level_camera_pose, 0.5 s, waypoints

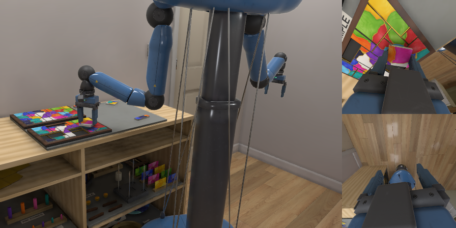R 682 401 1816, 0 100 0, 80 0 -60, 94. L -362 471 1299, 0 100 0, 98 0 -22, 60. Base. Camera 532, 2 30 95, 100 -6 0
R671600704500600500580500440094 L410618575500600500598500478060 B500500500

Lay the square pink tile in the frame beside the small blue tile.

L405619560500600500570501428054
